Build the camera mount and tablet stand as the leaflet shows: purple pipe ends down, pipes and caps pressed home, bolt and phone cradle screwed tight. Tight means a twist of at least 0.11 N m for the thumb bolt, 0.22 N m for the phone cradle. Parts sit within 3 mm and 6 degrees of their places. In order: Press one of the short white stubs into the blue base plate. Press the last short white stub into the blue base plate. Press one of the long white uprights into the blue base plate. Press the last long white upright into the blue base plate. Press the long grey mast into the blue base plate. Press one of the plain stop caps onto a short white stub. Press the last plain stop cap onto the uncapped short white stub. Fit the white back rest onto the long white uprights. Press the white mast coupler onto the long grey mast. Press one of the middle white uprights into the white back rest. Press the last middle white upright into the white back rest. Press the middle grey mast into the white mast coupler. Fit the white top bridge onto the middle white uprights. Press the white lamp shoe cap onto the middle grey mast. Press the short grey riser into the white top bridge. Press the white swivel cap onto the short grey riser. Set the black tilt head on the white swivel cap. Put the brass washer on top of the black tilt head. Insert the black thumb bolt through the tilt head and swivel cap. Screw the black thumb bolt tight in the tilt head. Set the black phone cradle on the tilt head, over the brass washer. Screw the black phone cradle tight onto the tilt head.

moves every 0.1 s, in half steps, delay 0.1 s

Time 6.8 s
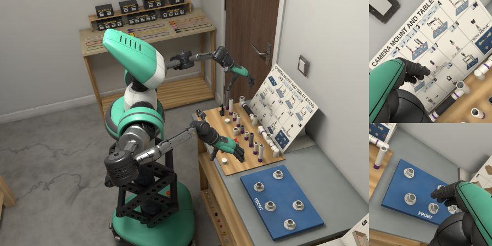C542 R526762486500600500600500506096t515488623i521606624m504606625r487607622l472604602e433709433 L554759603500600500400500494096t515512623i521394624m504394625r487393622l472396602e483749662

hold
R498492499 L498492499e502504494
R498476499e500494494 L498474499e502506482
R498458499501500498500e504488489 L497458501501500498500e501498473
R498452499e506482487 L498452499e497488472
R498458499e510478489 L498460499500500500500e497488472
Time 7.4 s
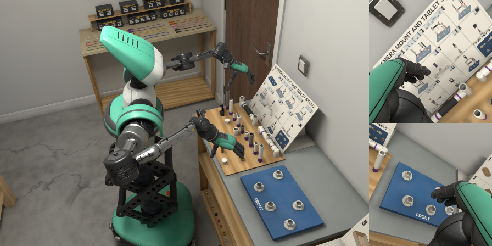C542 R525755486501600501600499506096t515488623i521606624m504606625r487607622l472604602e433707432 L554751603501600500400501494096t515512623i521394624m504394625r487393622l472396602e484749658

R502472501e511484491 L500474500e499496472
R504490501499500502500 Le500510475
L504502501
hold
hold
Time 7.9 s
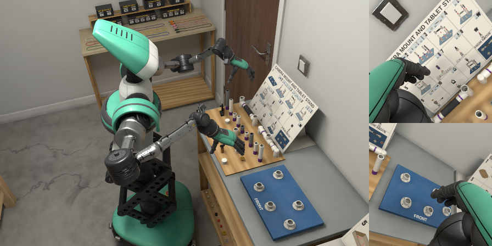C542 R526752486500600500600500506096t515488623i521606624m504606625r487607622l472604602e435705430 L554749603500600499400500494096t515512623i521394624m504394625r488393622l472396602e483750653

L498498499
hold
B499500506
B498501516
B496502527
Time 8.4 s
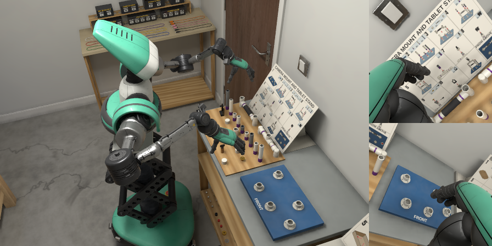C542 R526752487500600500600500507096t515488623i521606624m504606625r487607622l472604602e436705430 L553749604500600500400500493096t515512623i521394624m504394625r488393622l472396602e483750654

B494503538
B492504549
B491505559
B489505566
L500498500499500502500 B488505573
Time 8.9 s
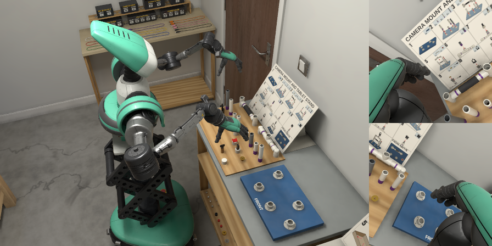C542 R532751507500600500597500523096t515488623i521606624m504606625r487607622l472604602e451705435 L540748627500600500403500477096t515512623i521394624m504394625r487393622l472396602e464750663

L498498499 B488505578
L498498499500500500500 B488505582
B487505583
B487506583
B487506581
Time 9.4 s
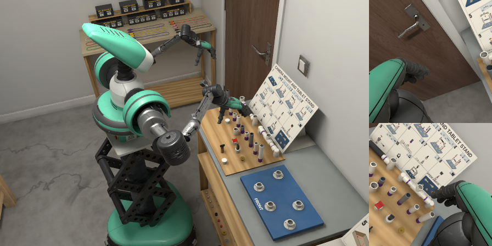C542 R535752545500600500585500552096t515488623i521606624m504606625r487607622l472604602e482705453 L505748661500600499415499448096t515512623i521394624m504394625r487393622l472396602e419750672

B488505577
B488505572
B490505565
B491504557
B493503547
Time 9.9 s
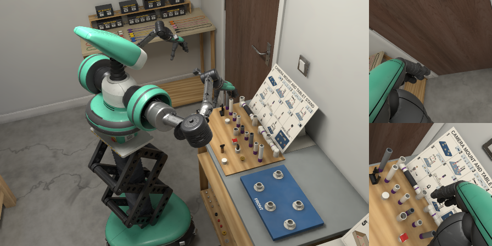C542 R529751572500600500571500570096t515488623i521606624m504606625r487607622l472604602e497705469 L473748678500600499429500430096t515512623i521394624m504394625r487393622l472396602e390750670

B494503536
B496502525
B498501513
hold
hold
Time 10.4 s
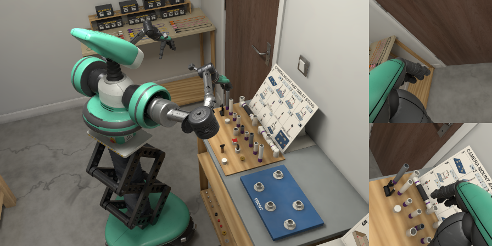C542 R524751583500600500564500577096t515488623i521606624m504606625r487607622l472604602e504705479 L458748683500600499436500423096t515512623i521394624m504394625r487393622l472396602e374750666

hold
hold
hold
hold
Rr500498500
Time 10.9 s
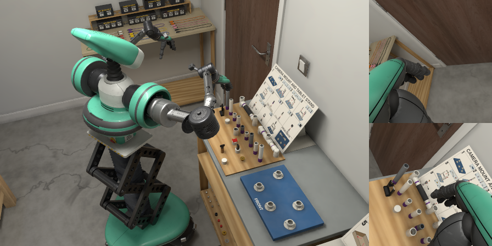C542 R524751583500600500564500577096t515488623i521606624m504606625r487607622l472604602e504705479 L459748683500600499436499423096t515512623i521394624m504394625r487393622l472396602e374750666

Ri501500500m501500500r500475500l501490505
Ri502500500m502500500r501445484l504460505
Ri502500500r502441459l507438483
Rr502463446l506449456
Rr501488463l503476456
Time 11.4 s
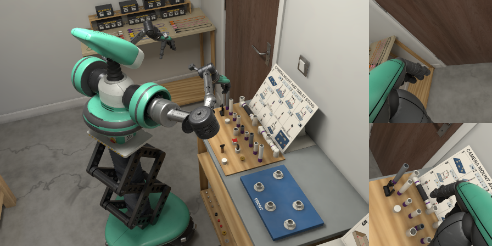C542 R525751583500600500564500577096t515488623i523605624m506606625r489545593l477549598e504705479 L459748683500600499436499423096t515512623i521394624m504394625r487393622l472396602e374750666

Rr501499485l500498474
Rr501500496l500500494
R504506499t500503501i500494501m500497500l500501497
R522528493t500509501i500488501m500491500r500500499
R541554485500498500500t500511501i501486501m500488500
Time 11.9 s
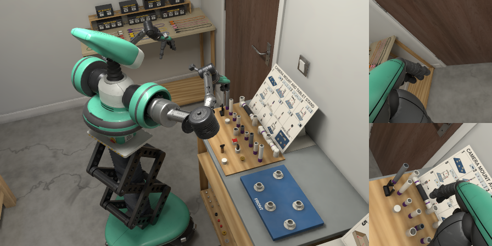C542 R526754583500600500564500577094t515491624i523599625m506603625r490540566l478539561e503705478 L459748683500600499436499423096t515512623i521394624m504394625r487393622l472396602e374750666

R558574480t500511500i501488500m500488500
R567584479500498500500t500512500i500489500m500488500
R571590478500498500500t500512500i500489500m500488500
R572592476501498498500t500514500i500489500m500488500
R570590475501498498500t500512500i500489500m501488500
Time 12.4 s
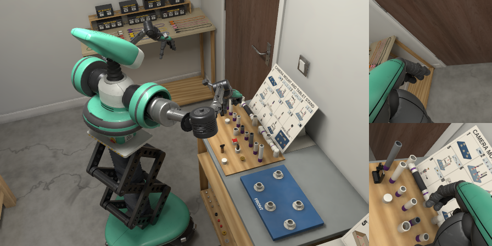C542 R541773578499600500562501578060t515509624i524581626m506585625r490540566l478539560e504705479 L459748683500600499436500423096t515512623i521394624m504394625r487393622l472396602e374750666

R569590477501498498500t500511500i500495500m501490500
R569590477501498498500t500502500i500496500m500495500
R565588478501498498500t500502500m500497500
R553580482t500501500i500497500m500498500l501500499
R536564489t501511498i499494498m500494498r500500498l501500498
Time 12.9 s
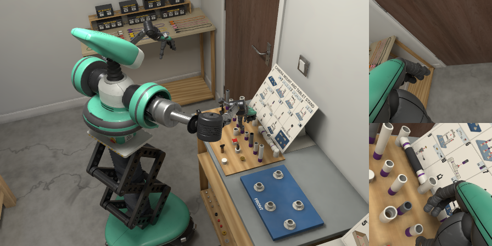C542 R559796572500600500561500579039t515519624i524572626m506573625r490540566l478539560e509714482 L459748683500600499436500423096t515512623i521394624m504394625r487393622l472396602e374750666

R516534495t500501500i500499500m500499500r500500499l501500500
R504510499t500499500i500502500m500501500r500500501
Rt499496501r500500501l500500501
R498500499500498500500
hold
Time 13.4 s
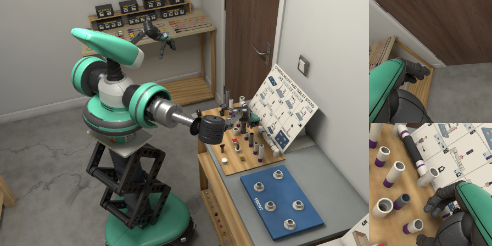C542 R562803571500600500561500579036t515521624i524572625m507572625r490540566l479539560e511719484 L459748683500600499436500423096t515512623i521394624m504394625r487393622l472396602e374750666

hold
R499518504
R497536508
R498546506
R499538502
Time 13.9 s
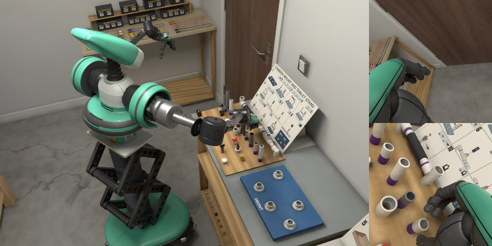C542 R561808572500600500560500580036t515521625i524572625m507572625r490540566l479539560e512722485 L459748683500600499436500423096t515512623i521394624m504394625r487393622l472396602e374750666

R500524500
R500508500
hold
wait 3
R500498500
hold
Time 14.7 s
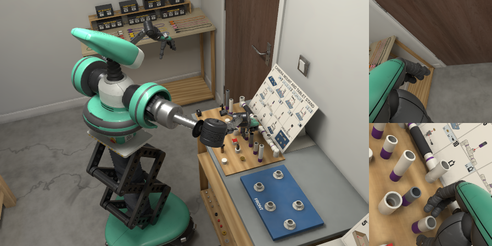C542 R561812572500600500560500580036t515521625i524572625m507572625r490540566l479539560e512725486 L459748683500600499436499423096t515512623i521394624m504394625r487393622l472396602e374750666

hold
Rt500507500i500495500m500495500
Rt500512500i500489500m500489500
Rt500506500i500494501m500494501
Rt501511498i499496499m500496499r500500499l500500499
Rt500501500i500498500m500498500r499500500
Rt500504499i500496499m500497499r500500499
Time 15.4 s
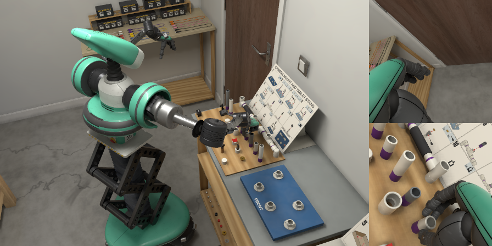C542 R561812572500600500560500580019t515531624i523564626m507564625r490540566l479539560e512725486 L459748683500600499436499423096t515512623i521394624m504394625r488393622l472396602e374750666

Rt501516494i499489497m499490496r500500498l500500498
Rt504531486i498484494m499485493r500500497l501500497
R500482500r500500497
R500450500t503527488i497484494m499486494r500500497l501501497
R500416500t502525489i497485494r500500497
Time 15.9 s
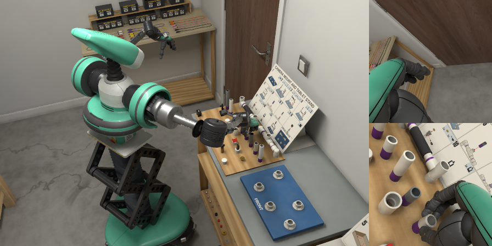C542 R562810572500600500560500580012t516535623i524561625m506562624r490540563l479539556e512722485 L459748683500600499436499423096t515512623i521394624m504394625r487393622l472396602e374750666

R497396501t502523490i497486495m500487495r500500497l500500498
R498386495t502521492i498487496m501489496r500500497l500500498
R500388483t501519493i498489496m500490496l500500498
R500410456t501517494i498490497m499491496r500501498l500501498
R501444422t501514495i498491497m500492497r500501498l500501498
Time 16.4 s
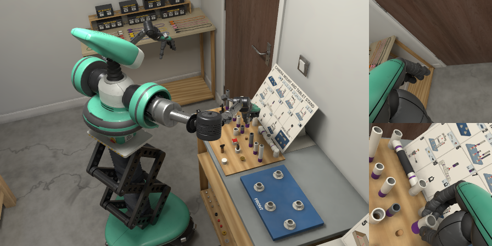C542 R561786571501600500560500580012t516534623i524561625m506562625r490540559l479540553e507710481 L459748684500600499436499423096t515512623i521394624m504394625r487393622l472396602e374750666

R502478395502500501500t501513496i499492498m500493497
R504498385t500512496m500494497r500501499l500501499
R505510381t500513496
R504514383500502500500r499502499
R504514383
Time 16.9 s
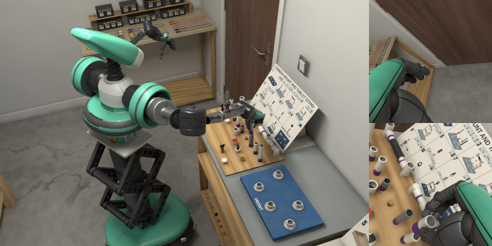C542 R562780542501600501560499580013t515533624i524561625m506561625r490541557l478542551e490698470 L459748683500600499436499423096t515512623i521394624m504394625r487393622l472396602e374750666

R502512384501500498500
R502512382
R502512382
R502512382
R502512384
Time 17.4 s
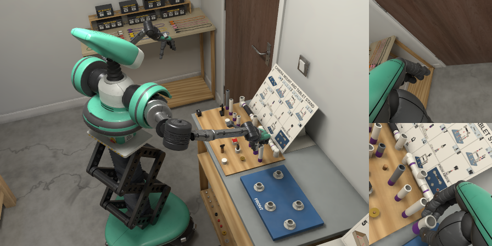C542 R563783512502600502561497580013t515533624i524561625m506561625r490543556l478542551e476706461 L459748683500600499436499423096t515512623i521394624m504394625r487393622l472396602e374750666

R502524391500500500500
R502544401
R503560425
R502568458
R501554484
